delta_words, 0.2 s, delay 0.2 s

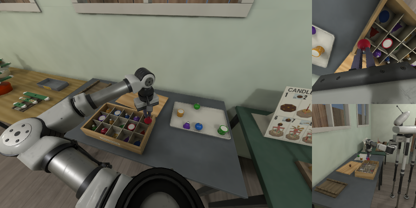R -46 436 365, -1 100 0, -89 0 -45, 12. Base. Camera 583, 0 70 72, 100 0 0

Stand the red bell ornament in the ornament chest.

R left 34 down 12 near 32 tipaway 0 close 3 B500500500
